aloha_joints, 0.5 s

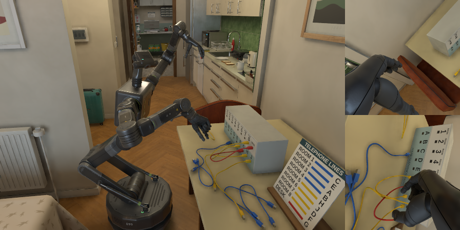R joints 110 72 -85 121 79 -67 -34, 501 -301 951, 50 -42 -76, 36 90 -26, 25, tips 15 19 125, 15 75 125, 6 44 74, -10 41 66, -21 39 60. L joints 155 52 -83 88 101 -112 38, 399 298 1266, 0 0 -100, -100 0 0, 96, tips 15 12 123, 21 -106 124, 4 -106 125, -13 -107 122, -28 -104 102. Torso joints 180. Base. Camera 503 -1387 1557, -14 90 -40, 99 15 -2
[2.702, 0.914, -1.443, 1.531, 1.763, -1.955, 0.667, 1.00, 0.015, 0.012, 0.123, 0.021, -0.106, 0.124, 0.004, -0.106, 0.125, -0.013, -0.107, 0.122, -0.028, -0.104, 0.102, 1.926, 1.265, -1.488, 2.117, 1.383, -1.167, -0.585, 0.27, 0.015, 0.019, 0.125, 0.015, 0.075, 0.125, 0.006, 0.044, 0.074, -0.010, 0.041, 0.066, -0.021, 0.039, 0.060, 0.180, 0.000, 0.000, 0.000]

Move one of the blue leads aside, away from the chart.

[2.702, 0.914, -1.443, 1.530, 1.763, -1.955, 0.667, 1.00, 0.015, 0.012, 0.123, 0.021, -0.106, 0.124, 0.004, -0.106, 0.125, -0.013, -0.107, 0.122, -0.028, -0.104, 0.102, 1.913, 1.331, -1.531, 2.090, 1.491, -1.106, -0.122, 0.26, 0.015, 0.019, 0.125, 0.014, 0.075, 0.125, 0.006, 0.044, 0.074, -0.010, 0.040, 0.065, -0.021, 0.039, 0.060, 0.180, 0.000, 0.000, 0.000]
